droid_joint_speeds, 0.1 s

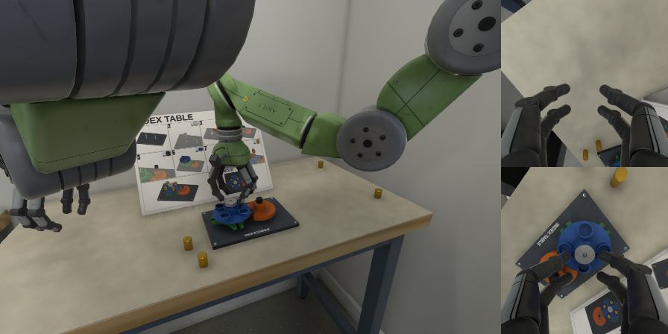R joints -23 2 19 87 127 139 114, 453 -41 892, 0 0 -100, 81 58 0, 39, tips 18 -28 147, 18 28 147, -18 27 146, -18 -27 146. L joints 15 8 38 57 133 130 -105, 542 322 922, 0 0 -100, 74 -67 0, 43, tips 18 30 146, 18 -30 146, -18 -30 146, -18 30 146. Torso joints 807. Base. Camera -24 217 1183, 78 -51 -37, -56 -83 -3

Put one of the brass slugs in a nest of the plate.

[0.43, -0.36, 0.29, 0.21, -0.22, 0.29, -0.74, 0.68, 0.000, 0.000, 0.000, 0.000, 0.000, 0.000, 0.000, 0.000, 0.000, 0.000, 0.000, 0.000, -0.01, -0.01, 0.01, 0.01, -0.01, 0.01, 0.00, 0.65, 0.000, 0.000, 0.000, 0.000, 0.000, 0.000, 0.000, 0.000, 0.000, 0.000, 0.000, 0.000, 0.000, 0.000, 0.000, 0.00]
